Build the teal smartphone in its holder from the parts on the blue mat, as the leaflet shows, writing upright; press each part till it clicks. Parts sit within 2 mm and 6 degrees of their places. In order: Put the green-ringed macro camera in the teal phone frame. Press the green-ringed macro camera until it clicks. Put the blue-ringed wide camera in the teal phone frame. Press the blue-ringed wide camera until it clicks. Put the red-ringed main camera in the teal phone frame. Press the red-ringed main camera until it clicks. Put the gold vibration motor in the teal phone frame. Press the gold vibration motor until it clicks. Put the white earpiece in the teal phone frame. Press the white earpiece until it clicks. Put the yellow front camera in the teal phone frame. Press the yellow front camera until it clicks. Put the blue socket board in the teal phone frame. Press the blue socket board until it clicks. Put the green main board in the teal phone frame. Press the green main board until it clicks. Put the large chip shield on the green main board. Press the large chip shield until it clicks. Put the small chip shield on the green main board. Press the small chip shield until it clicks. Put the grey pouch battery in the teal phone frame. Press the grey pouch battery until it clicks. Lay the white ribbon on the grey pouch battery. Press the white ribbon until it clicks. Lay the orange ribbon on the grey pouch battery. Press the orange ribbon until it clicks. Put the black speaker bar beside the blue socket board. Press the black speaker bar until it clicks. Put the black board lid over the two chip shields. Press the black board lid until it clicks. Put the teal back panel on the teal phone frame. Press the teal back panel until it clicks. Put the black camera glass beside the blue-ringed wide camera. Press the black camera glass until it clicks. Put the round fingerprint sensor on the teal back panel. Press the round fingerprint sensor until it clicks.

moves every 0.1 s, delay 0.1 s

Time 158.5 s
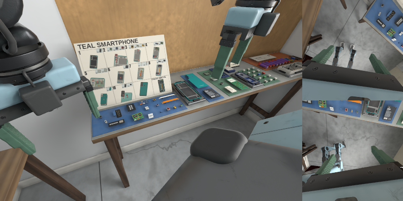C541 R546540327500600500572500569110e614495292 L455556291500600500571500570110e409513230 E456541

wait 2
B501497498
B502493495
B503489493
B503486491
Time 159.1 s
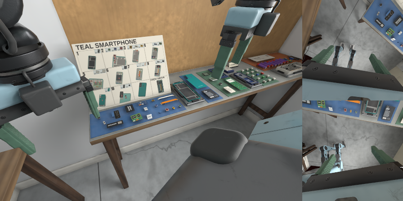C541 R547540327500600500572500569110e614495292 L456556291500600500571500570110e409513229 E456541

B504484488
B505481486
B506478484
B507474483
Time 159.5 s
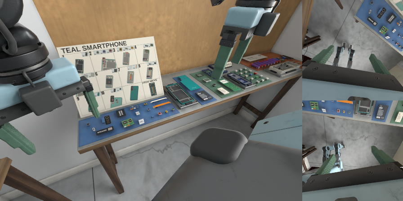C541 R547540327500600500572500569110e613495292 L456556291500600500571500570110e409513228 E456541

B507472481
B507470479
B508468478
B509466476
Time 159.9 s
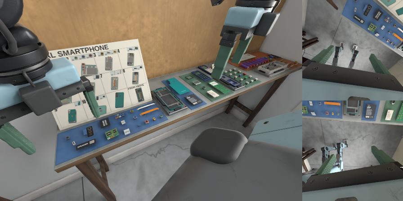C541 R546540327500600500572500569110e613495291 L455556291500600500571500570110e408513227 E456541

B509465475
B509463474
B509461474
B510461473
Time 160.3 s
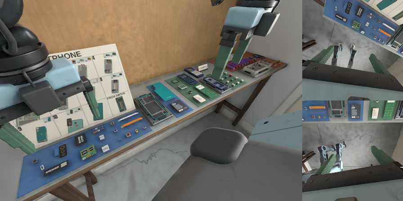C541 R546540327500600500572500569110e613495291 L455556291500600500571500570110e408513227 E456541

B510460472
B510460472
B510460473
B509461473
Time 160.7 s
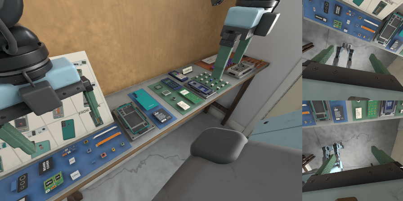C541 R546540327500600500572500569110e614495292 L455556291500600500571500570110e409513230 E456541

B509461473
B509462473
B509463474
B509465475
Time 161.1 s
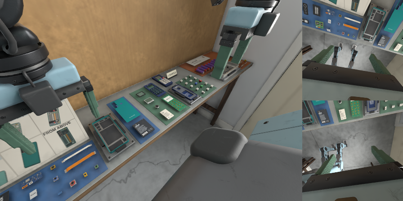C541 R546540327500600500572500569110e614495292 L455556291500600500571500570110e409513230 E456541

B509467477
B508468478
B507470480
B507473481
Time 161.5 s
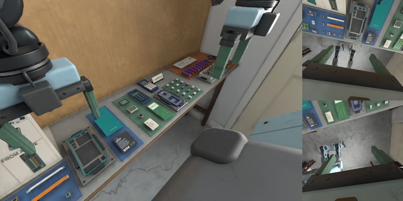C541 R546540327500600500572500569110e614495292 L455556291500600500571500570110e410513230 E456541

B507476483
B506478485
B505481486
B504484489
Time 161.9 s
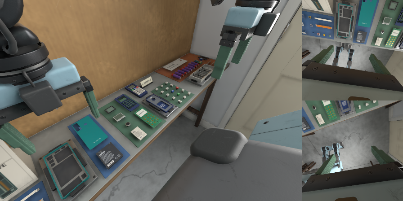C541 R546540327500600500572500569110e614495292 L455556291500600500571500570110e409513230 E456541

B503487491
B502490493
B502494496
hold
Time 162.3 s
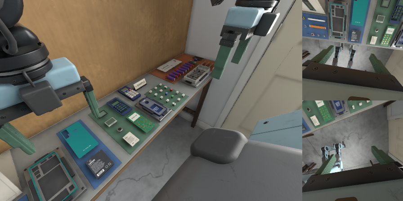C541 R546540327500600500572500569110e614495292 L455556291500600500571500570110e409513230 E456541

hold
hold
hold
hold
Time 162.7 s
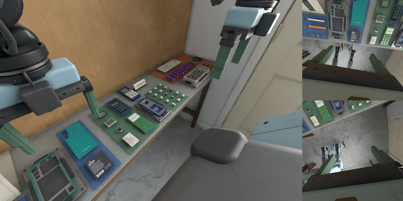C541 R546540327500600500572500569110e614495292 L455556291500600500571500570110e409513230 E456541

hold
hold
hold
E512502
E538506
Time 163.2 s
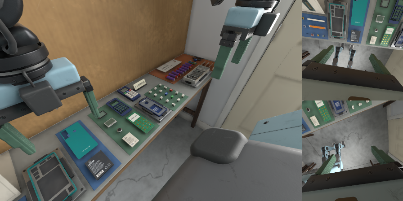C541 R547540327500600500573500569110e615495291 L456556292500600500572500569110e409513231 E457541

E572511
E605516
E629520
E641522
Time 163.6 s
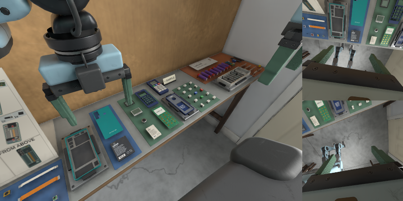C544 R579539302500600500593500537110e629494244 L481555303500600500593500538110e416512264 E479544

E639521
E624519
E596515
E559509
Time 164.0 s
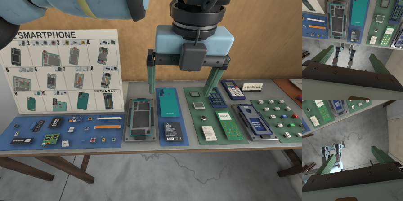C549 R604538255500600500599500487110e619493181 L518554304500600500599500489110e442510301 E507549

hold
hold
hold
hold
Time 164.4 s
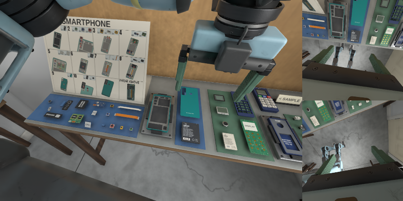C550 R606537240500600500596500473110e610492164 L529553300500600500597500474110e452510309 E516550

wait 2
L490510501500490500460
L478522502500478500460
L465535503500466500460
L456544504500457500460
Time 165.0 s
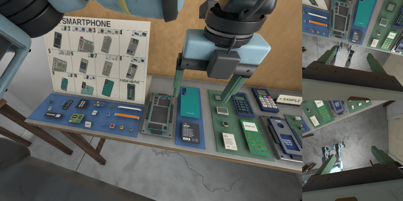C550 R606538240500600500596500473110e610492164 L522560301500600500600500495079e443512311 E516550

L451549503499452500460e450511507
L452548503500451499464
L452547504500451500500
L452546504499451500500
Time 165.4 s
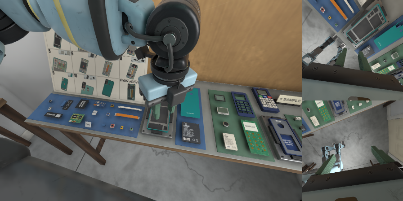C550 R606537240500600500596500473110e610492163 L504578302500600500584500553028e428516313 E516550

L456538503499455500500e459515496
L462527502500461500500e465508493
L472515502500471500500
L482506501500481500500
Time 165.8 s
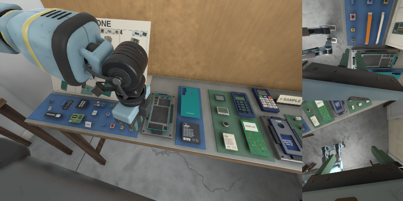C550 R606537240500600500596500473110e610492164 L484595303500600500528500596021e407523311 E516550

L492501501500491501500
L498500501500497501500
hold
L500500500
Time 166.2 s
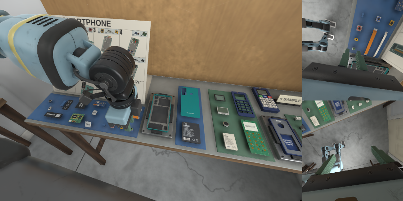C550 R606537240500600500596500473110e610492164 L480596303500600500516500599021e405524310 E516550

L500501500
L501507501500502500500
L503513502500503500500
L503513502
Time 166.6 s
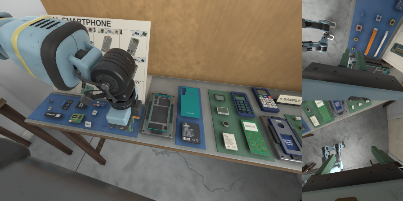C550 R606537240500600500596500473110e610492164 L481599304500600500518500598021e406525311 E516550

L502508501500502501500
hold
hold
hold
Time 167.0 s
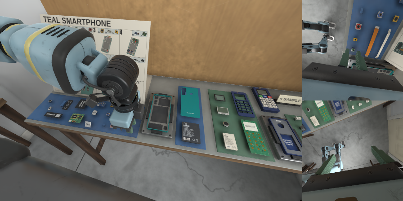C550 R606537240500600500596500473110e610492164 L481601304499600500520500598021e407526312 E516550

L500504501500495500500
L500508501500490500500
L500508501500492500500
L500506500
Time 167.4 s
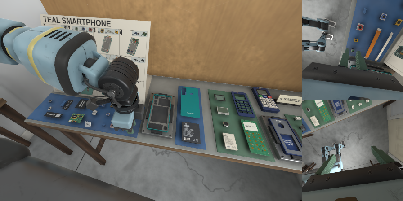C550 R606537240500600500596500473110e610492164 L481603304499600500511500599021e407528312 E516550

L500504500
hold
hold
L500500500500500500494
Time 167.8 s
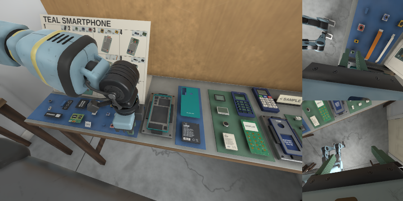C550 R606537240500600500596500473110e610492164 L481604304499600500510500599021e407528312 E516550

hold
L500500500500500500495
hold
L500500500500500500497
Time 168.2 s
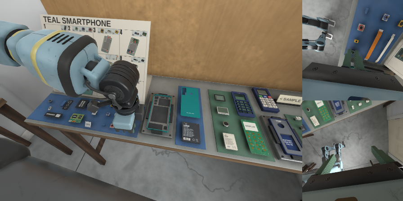C550 R606537240500600500596500473110e610492164 L481604304499600500510500599010e407528312 E516550

hold
hold
L500494500
L501488502
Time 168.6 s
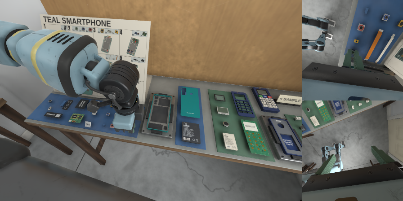C550 R606537240500600500596500473110e610492164 L481604304499600500510500599009e407528312 E516550

L508486510500501500500e506491500
L517487521500502500500e514492503
L528492533500502500500e525495506
L535497542500502500500
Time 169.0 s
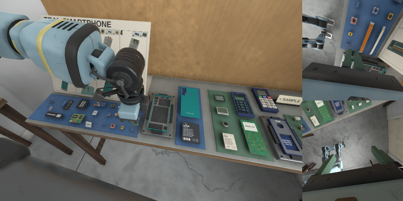C550 R606538240500600500596500473110e610493164 L486599311499600500512500599009e410526313 E516550

L535500541500503500500
L531500535
L523505530500502499500
L516508526
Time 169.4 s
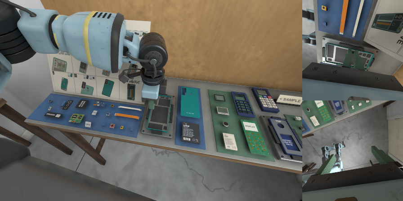C550 R606537240500600500596500473110e610492164 L500599327499600499515501599009e424527316 E516550

L508506515
L502502505501500500500
L500500500
hold
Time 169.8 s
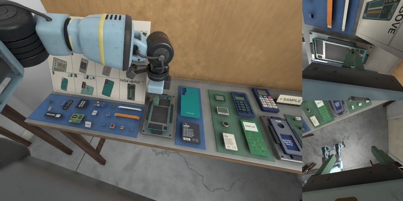C550 R606537240500600500596500473110e610492164 L503601333499600500516500599009e429530317 E516550

L500501500
L500503500
L499505500
L499504500
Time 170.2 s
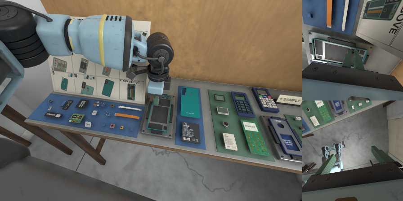C550 R606537240500600500596500473110e610492164 L503601333499600500516500599009e429530317 E516550

L500503500
hold
L500501500500500500505
hold
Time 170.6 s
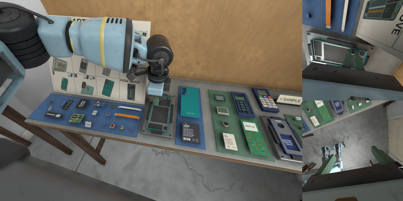C550 R606537240500600500596500473110e610492164 L503603333499600500516500599009e429531317 E516550

hold
hold
L500499500
L500496500
L500493500
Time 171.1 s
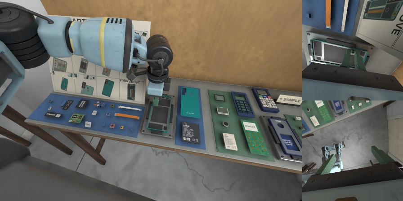C550 R606537240500600500596500473110e610492164 L503602333499600500516500599014e429530317 E516550

L500495500
L500498500
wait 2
L501500500500500500486
L502500499
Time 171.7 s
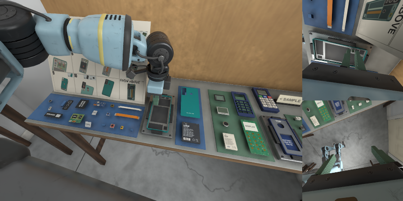C550 R606537240500600500596500473110e610492164 L503601333499600500516500599014e429530317 E516550

L502502499
L501503500
L500504500500500501500
L500504500
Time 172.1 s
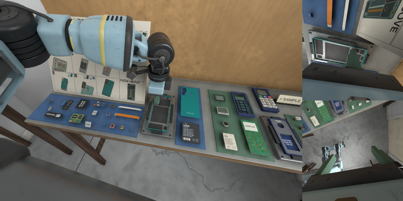C550 R606537240500600500596500473110e610492164 L503601333499600500516500599000e430530317 E516550

L500505500
L500506500
L500507500
L500508500
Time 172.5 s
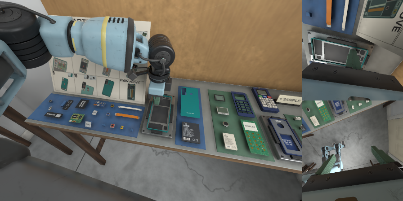C550 R606537240500600500596500473110e610492164 L503602333498600500516500599000e430531317 E516550

hold
hold
L500499500
L497490499499500500523e495491498
L486488490500500499500
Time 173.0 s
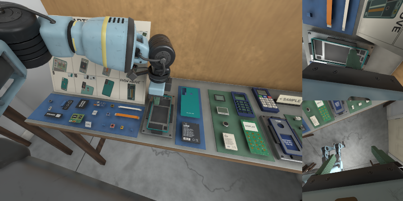C550 R606537240500600500596500473110e610492164 L503602332498600500516500599000e430531317 E516550

L472491480
L457496483500499500500
L447499492
L443500494500499500500e445498484
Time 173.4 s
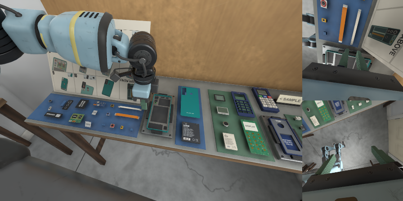C550 R606537240500600500596500473110e610492164 L486598326499600500515500599023e412527313 E516550

L443500492500499500500
L446500489500499500500
L452502488
L465505491500499501500
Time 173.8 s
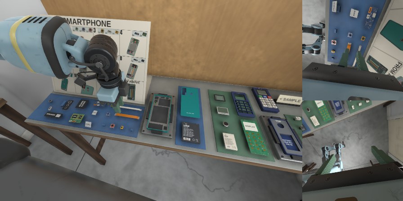C550 R606537240500600500596500473110e610492164 L465599322499600500514500599023e394528306 E516550

L479508495
L490506498
hold
hold
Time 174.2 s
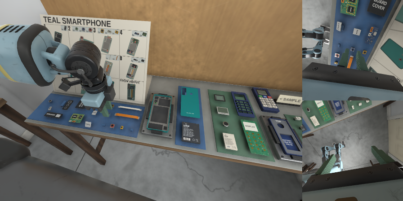C550 R606537240500600500596500473110e610492164 L457601320499600500514500599023e384531301 E516550

L500501500
hold
L500504499500504500500
L500507499500509499500
L500508499e500501500
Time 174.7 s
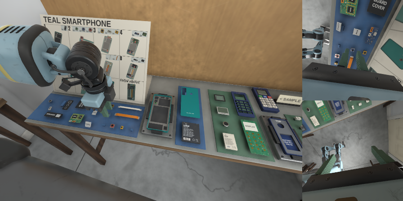C550 R606537240500600500596500473110e610492164 L457602320499600500518500598023e384531301 E516550

L500506500500503500500
L500503500
L500502500
L500501500
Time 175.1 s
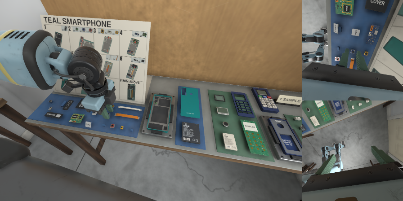C550 R606538240500600500596500473110e610492164 L457604320499600500522500597023e384532301 E516550

L500500500500500500494
L500500500
L500500500500500500494
hold
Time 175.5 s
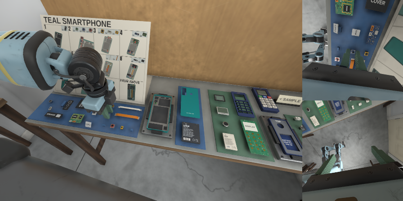C550 R606538240500600500596500473110e610492164 L457605320499600500522500597012e384532301 E516550

L500500500500500500497
hold
hold
L500494500
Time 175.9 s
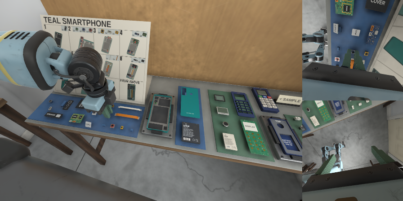C550 R606538240500600500596500473110e610492164 L457605320499600500522500597011e384532301 E516550

L502488501
L512486504500499500500
L526487509
L542492513500498500500
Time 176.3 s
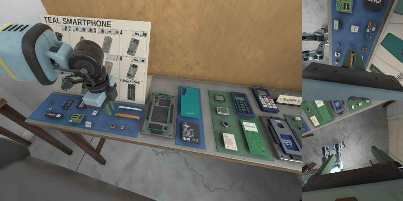C550 R606538240500600500596500473110e610492164 L461600321499600500522500598011e386530302 E516550

L553497515500498500500e552492525
L556500508500498500500e555493522
L556499499500498500500e552494517
L549500487500498500500
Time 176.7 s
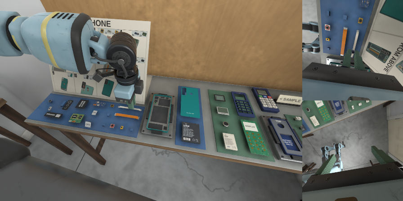C550 R606537240500600500596500473110e610492164 L486598325498600500518500598011e411526313 E516550

L543501486500498500500
L535504515
L529507548500499499500
L518507545
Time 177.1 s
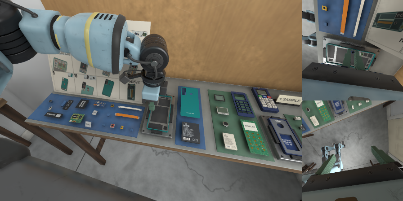C550 R606538240500600500596500473110e610492164 L500599328498600500516500599011e424527316 E516550

hold
L500500503
hold
hold
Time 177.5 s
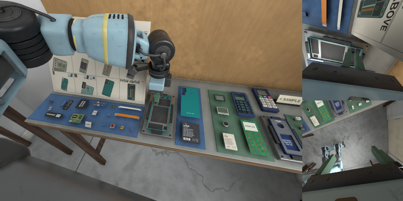C550 R606538240500600500596500473110e610492164 L503601336499600500516500599011e430530317 E516550

L500502501
L500503500
L500503500
L500503500
